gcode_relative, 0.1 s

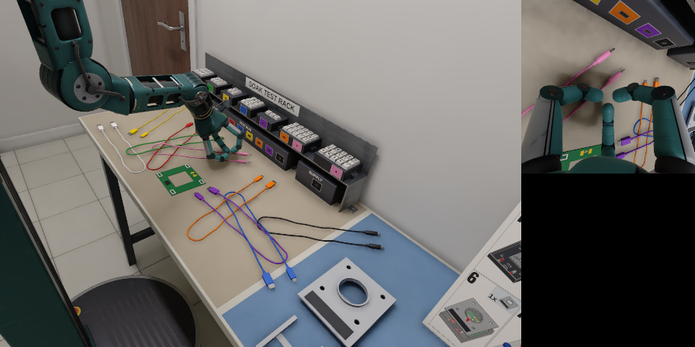R 440 18 28, 38 -39 -84, -29 -91 29, 16, tips 0 -17 136, 14 8 136, -14 8 136. Base. Camera -30 -603 554, 56 57 -60, 76 -64 9

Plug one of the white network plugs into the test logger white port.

G91 G1 X5.7 Y-6.4 Z-3.8 A-1.6 B0.9 C-0.2 S16.4
